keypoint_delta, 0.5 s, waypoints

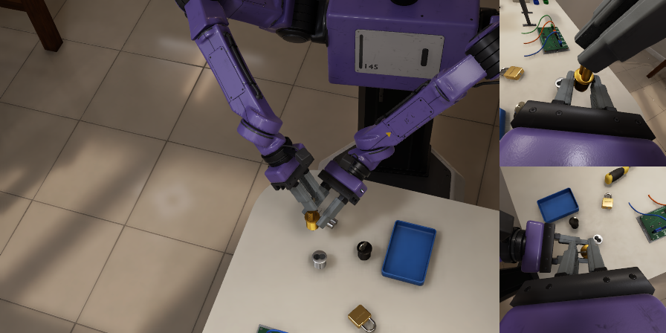R -10 1339 817, 48 78 -41, -56 -9 -82, 21. L -9 1405 815, -67 37 -64, -68 4 74, 33. Camera 1509, -9 82 56, 99 11 0

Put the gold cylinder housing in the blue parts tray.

R500526498496500495503501505 L500500500504499496496499505
